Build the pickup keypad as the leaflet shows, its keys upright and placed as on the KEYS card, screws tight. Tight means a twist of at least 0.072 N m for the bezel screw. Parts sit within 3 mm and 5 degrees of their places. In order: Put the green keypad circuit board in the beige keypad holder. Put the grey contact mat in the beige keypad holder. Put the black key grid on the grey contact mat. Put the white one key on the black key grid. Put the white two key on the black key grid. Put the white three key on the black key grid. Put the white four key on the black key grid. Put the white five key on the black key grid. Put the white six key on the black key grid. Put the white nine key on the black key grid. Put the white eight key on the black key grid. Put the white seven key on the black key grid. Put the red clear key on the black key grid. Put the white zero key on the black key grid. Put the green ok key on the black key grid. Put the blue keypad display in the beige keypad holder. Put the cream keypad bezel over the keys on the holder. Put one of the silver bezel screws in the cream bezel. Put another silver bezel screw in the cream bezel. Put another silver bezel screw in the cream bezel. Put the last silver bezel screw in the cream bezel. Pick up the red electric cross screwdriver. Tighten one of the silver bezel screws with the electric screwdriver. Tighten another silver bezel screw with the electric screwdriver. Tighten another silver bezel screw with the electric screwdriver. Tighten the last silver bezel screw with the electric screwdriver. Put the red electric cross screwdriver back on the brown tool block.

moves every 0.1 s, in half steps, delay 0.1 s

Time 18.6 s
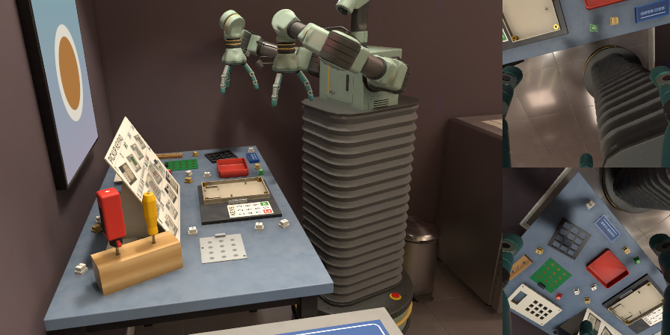C521 R482574672500600500543500410142t500418647i571541647m429541647e488535739 L527575612500600500457500590142t500582647i571459647m429459647e560531552

R503498499 L503498499
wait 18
B503503497
B509510489
B519521478
B529530468
B537538460
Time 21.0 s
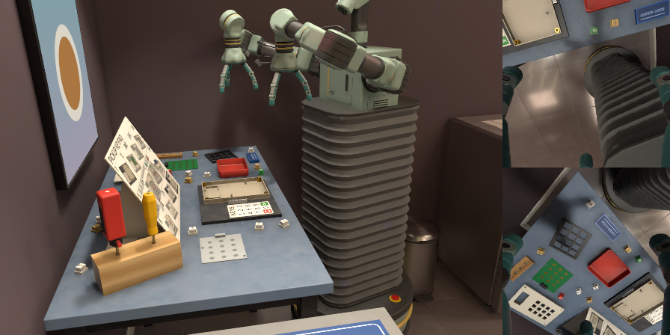C521 R481574672500600499540499409142t500418647i571541647m429541647e489535737 L524574611500600499459501591142t500582647i571459647m429459647e555531549

B542543455
B544546452
B544546451
B541543454
B537537459
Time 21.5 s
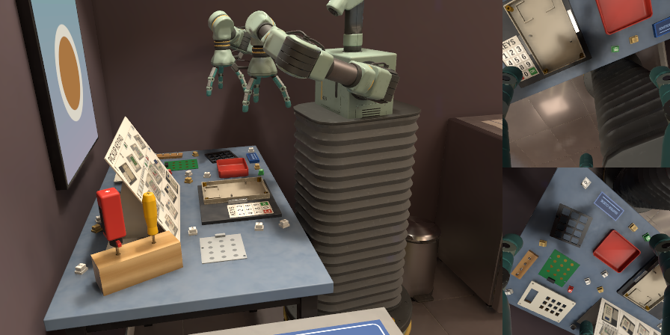C521 R471574661500600500525500403142t500418647i571541647m429541647e490535727 L504575594500600500474500597142t500582647i571459647m429459647e525531530

B529530468
B520522477
B510511488
hold
hold
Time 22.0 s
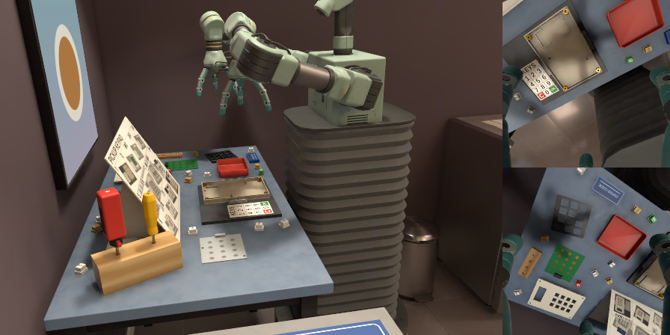C521 R464574657501600500515500401142t500418647i571541647m429541647e491535720 L490575586501600500485500599142t500582647i571459647m429459647e505531521

hold
hold
hold
hold
hold
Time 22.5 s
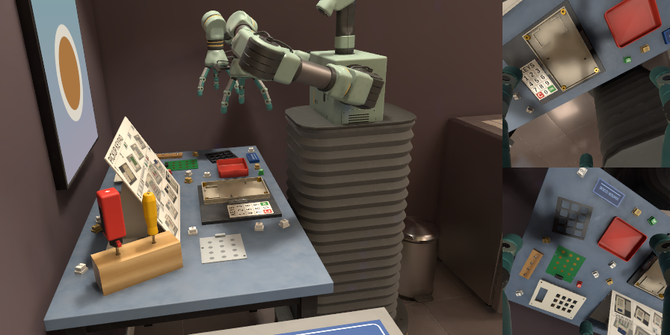C521 R465574658500600500515500401142t500418647i571541647m429541647e491535720 L491574588500600500485500599142t500582647i571459647m429459647e505531521

hold
hold
hold
hold
hold
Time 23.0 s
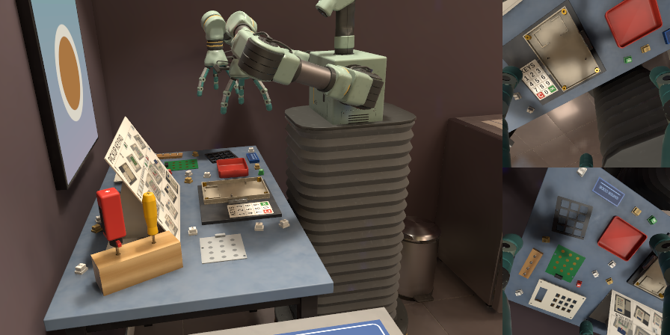C521 R465574658500600500515500401142t500418647i571541647m429541647e491535720 L491574588500600500485500599142t500582647i571459647m429459647e505531521

R491510496500494500500t500502500i499499500m501499500 Lt500498500i498501500m502501500
R480524494499486502500t500510500i492495500m508495500 Lt500490500i491505500m509505500
R461544490501476503500t500512500i490494500m510494500 Lt500488500i490506500m510506500
R447560488499468504500t500510500i491495500m509495500 Lt500489500i490506500m510506500
R437572486501462506500t500507499i491495499m509495499 Lt500493500i491505500m509505500
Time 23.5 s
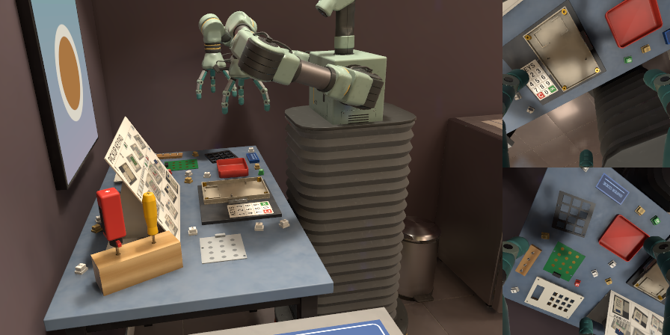C521 R461579657500600500524500403127t500429647i562536647m438536647e489538719 L491574588500600500485500599127t500571647i562464647m438464647e505531521

R431576484499460504500t500506500i491495500m509495500 Lt500494500i490506500m510506500
R429578483501458506500t500505500i490495500m510495500 Lt500495500i490506500m510506500
R429578483501458506500t500506500i490494500m510494500 Lt500494500i490506500m510505500
R431578484501458506500t500507500i490494500m510494500 Lt500493500i490506500m510506500
R431578484501460506500t500508500i490494500m510494500 Lt500492500i490506500m510506500
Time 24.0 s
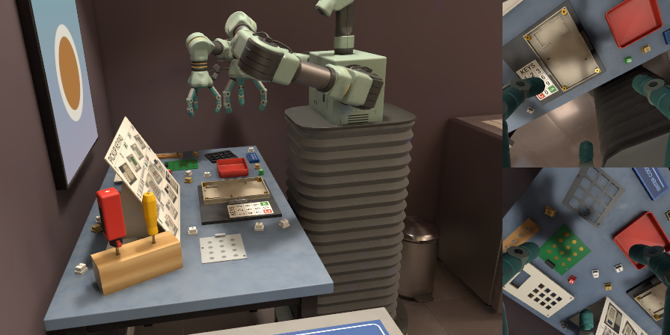C521 R447594655497600500548501412103t500437647i550529647m450529647e485544715 L491575588500600500485500599102t500563647i549472647m451472647e505531521

R431578484501460506500t500508500i490494498m510494498 Lt500492500i490506497m510506498
R431578484501458506500t500508500i490494494m510494494 Lt500492500i490506493m510506493
R431578484501458506500t500508500i490494490m510494490 Lt500491500i490506489m510506489
R429578483503458507500t500508500i489494488m511494488 Lt500492500i489506489m510506488
R429578483503458507500t500512494i490494491m510494491 Lt500489494i490505492m510505492
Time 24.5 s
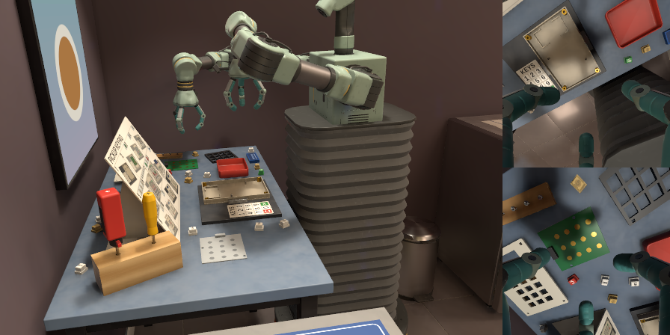C521 R430612651495600499574503433066t500451647i532518639m468518639e479555705 L491575588500600500485500599065t500549647i531482638m469482639e505531521

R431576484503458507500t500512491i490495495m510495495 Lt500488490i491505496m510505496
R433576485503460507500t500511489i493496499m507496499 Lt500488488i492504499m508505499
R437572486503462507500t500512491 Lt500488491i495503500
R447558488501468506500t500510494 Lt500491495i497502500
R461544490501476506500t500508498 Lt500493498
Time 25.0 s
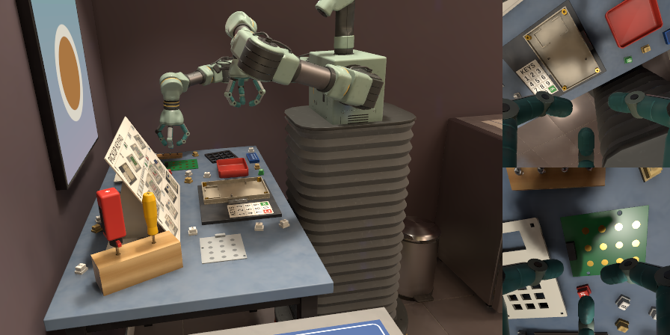C521 R415629648492600499590507457036t500469634i521512633m479512633e475563693 L491575588500600500485500599035t500530634i520488633m480489633e505531521

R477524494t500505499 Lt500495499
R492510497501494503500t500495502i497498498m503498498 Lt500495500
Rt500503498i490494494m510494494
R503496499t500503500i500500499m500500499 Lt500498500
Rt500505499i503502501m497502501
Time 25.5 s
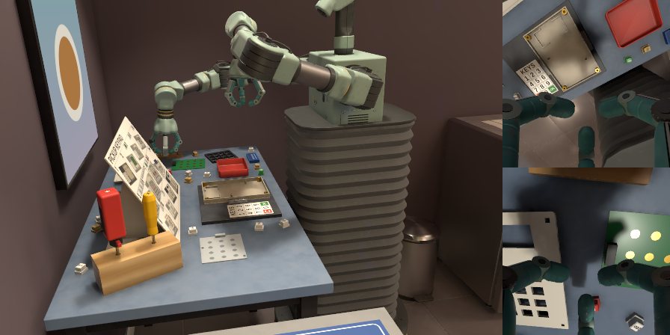C521 R411633648490599499593509465029t500472634i517510631m483510631e474566690 L491575588500600500485500599029t500523633i519489633m481489633e505531521

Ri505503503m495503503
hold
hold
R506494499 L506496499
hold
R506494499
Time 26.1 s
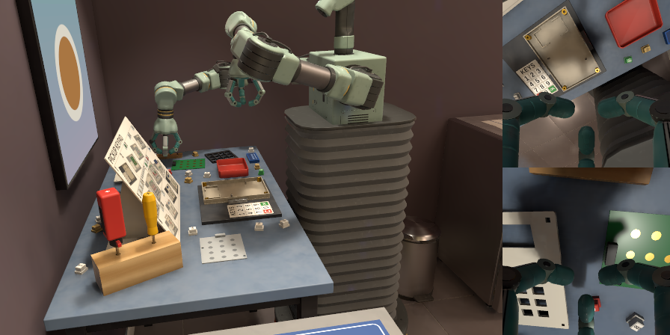C521 R411633647490599498593509465029t500477633i520511632m480511632e474566690 L491575587500600500485500599028t500522633i519489633m481489633e505531521

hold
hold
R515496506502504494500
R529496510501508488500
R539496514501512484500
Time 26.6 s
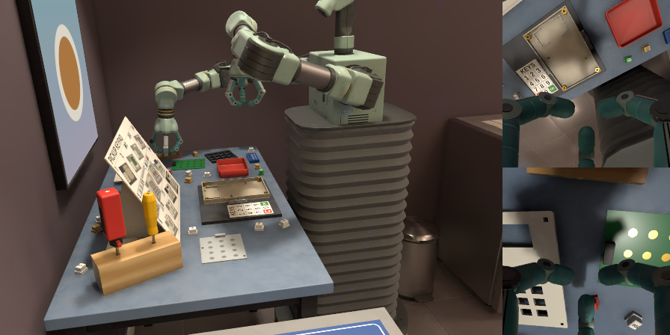C521 R413633648492600499593507463029t500477633i520511632m480511632e474565690 L491574587500600500485500599028t500522633i519489633m481489633e505530521

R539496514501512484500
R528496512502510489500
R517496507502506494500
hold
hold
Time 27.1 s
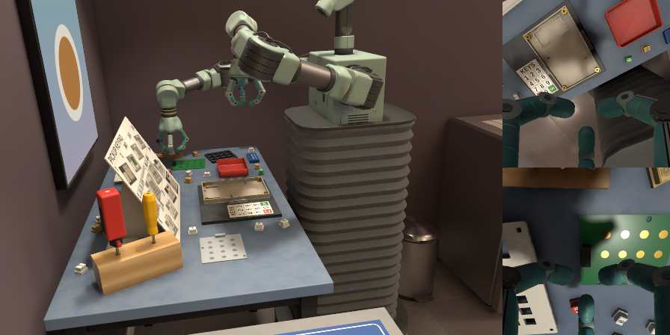C521 R418633650500600500591500458029t500477633i520511632m480511632e475564692 L492574587500600500485500599028t500522633i519489633m481489633e505530521

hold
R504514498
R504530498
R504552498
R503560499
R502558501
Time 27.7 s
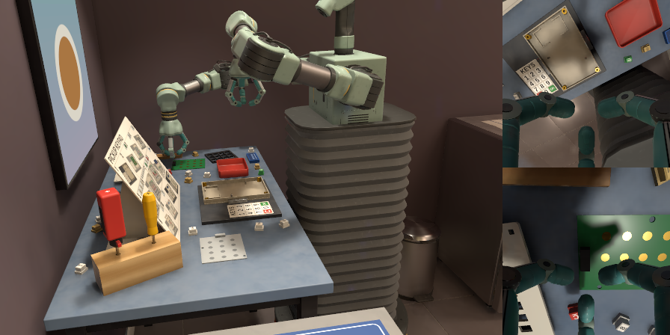C521 R418637650500600500591500458029t500477633i520511632m480511632e475567692 L492574587500600500485500599028t500522633i519489633m481489633e505530521

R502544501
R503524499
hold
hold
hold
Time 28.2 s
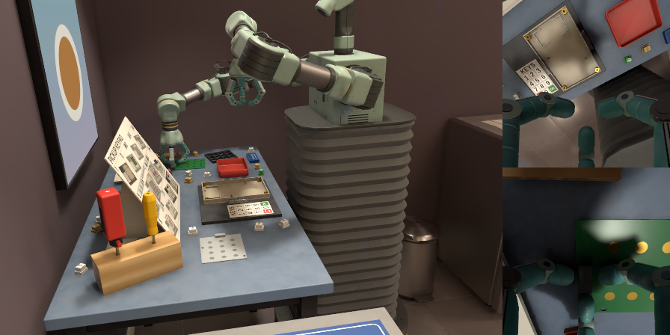C521 R418646650500600500591500458029t500477633i520511632m480511632e475572690 L491574587500600500485500599028t500522633i519489633m481489633e505530521

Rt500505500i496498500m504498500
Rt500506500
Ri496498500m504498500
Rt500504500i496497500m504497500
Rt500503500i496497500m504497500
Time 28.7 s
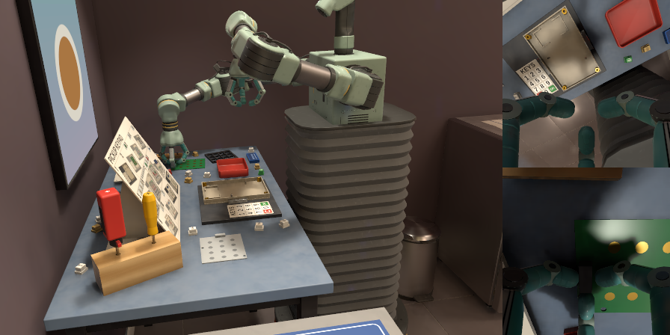C521 R418646650500600500591500458020t500483633i516509633m484509633e475572690 L492574587500600500485500599028t500522633i519489633m481489633e505530521

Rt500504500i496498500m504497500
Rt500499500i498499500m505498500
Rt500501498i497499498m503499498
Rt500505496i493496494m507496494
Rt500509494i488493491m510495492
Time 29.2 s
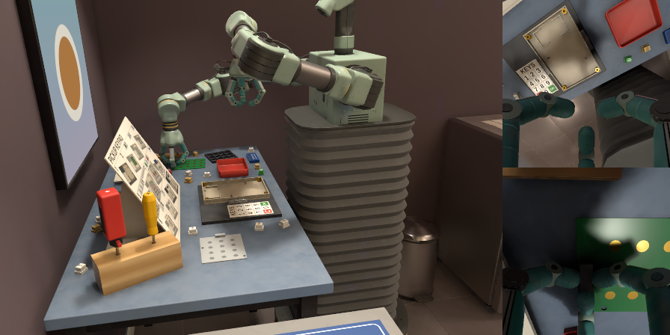C521 R418646650500600500591500458013t500484632i513508633m488506633e475572690 L492574587500600500485500599028t500522633i519489633m481489633e505530521

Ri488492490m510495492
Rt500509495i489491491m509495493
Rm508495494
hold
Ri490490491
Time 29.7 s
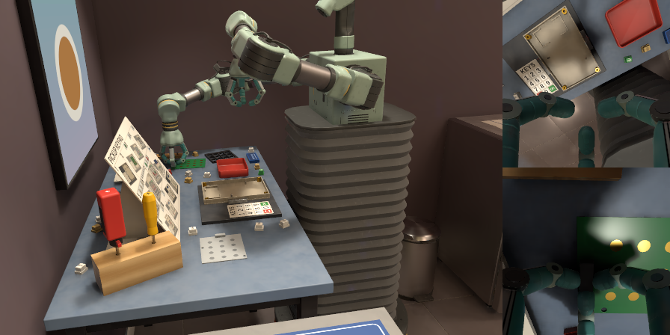C521 R418646650500600500591500458011t500485632i512509632m491505631e475572690 L492574587500600500485500599028t500522633i519489633m481489633e505530521

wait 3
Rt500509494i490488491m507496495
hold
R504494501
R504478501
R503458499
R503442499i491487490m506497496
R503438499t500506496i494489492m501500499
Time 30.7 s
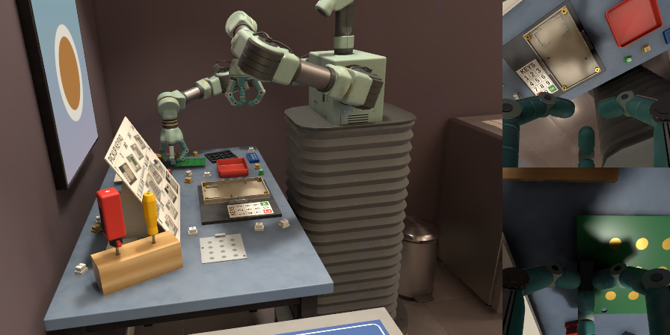C521 R418642650500600500591500458010t500485632i512508633m491505631e475571691 L491574587500600500485500599028t500522633i519489633m481489633e505530521

R504452501
Rt500507495i492488491m502499498
R504488501t500509494i491488490m504498498
Rt500510493i490487489m505497497
Rt500509494
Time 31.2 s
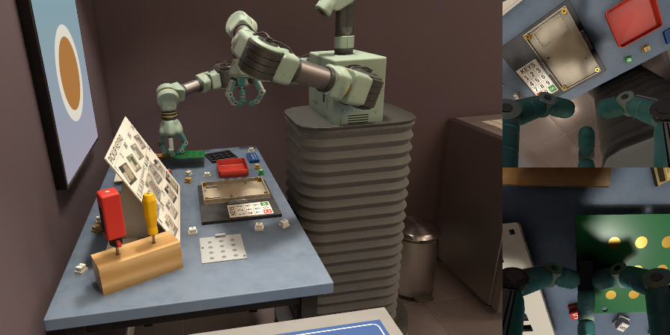C521 R418636650500600500591500458010t500485632i513508633m492505631e475566692 L492574587500600500485500599028t500522633i519489633m481489633e505530521

R503496499m504498498
R506492495m503498498 L507500490500494500500
R511484488 L512506472500482500500
R525482467501498498500 L519516445500464500500
R546484437i490486488 L526526416500446500500
R566490407503498499500 L530532397500434500500
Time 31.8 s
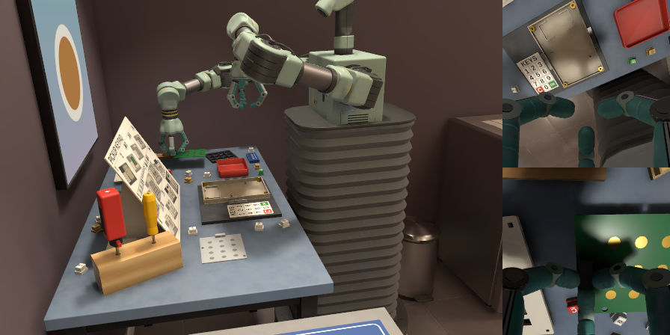C521 R421634646500600500591500458010t500485632i513508633m492505631e474565691 L493577580500600500469500595028t500522633i519489633m481489633e509533514

R579494389503498499500 L534534387500426500500
R583494383503498499500m502499499 L533534385500424500500
R584496381504496498500 L535536386500424500500
R586496382 L534536387500424500500
R586496382504498498500 L534536387498424499500
